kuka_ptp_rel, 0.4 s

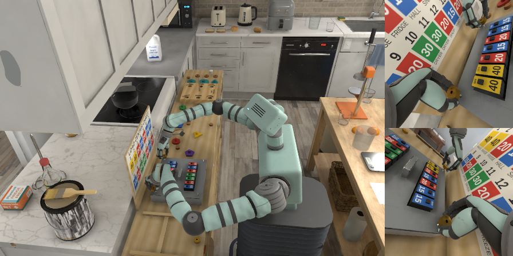R joints 82 59 -69 76 126 -63 -17, 620 -186 921, 0 0 -100, 48 88 0, 21, tips 13 22 104, 21 55 105, 5 56 105. L joints 80 42 -59 87 80 -75 55, 617 60 923, 0 0 -100, -88 48 0, 19, tips 11 -22 104, 18 -56 108, 5 -52 105. Torso joints 207. Base. Camera 231 1020 2012, 15 -80 -58, -99 -15 -4

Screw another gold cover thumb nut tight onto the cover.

R: PTP_REL {A1 -0.79, A2 -0.27, A3 -0.29, A4 0.16, A5 -1.39, A6 1.53, A7 0.56}
R: GRIP(6.5)
L: PTP_REL {A1 -1.05, A2 -0.30, A3 0.01, A4 -0.48, A5 -0.74, A6 1.50, A7 -1.89}
L: GRIP(4.8)
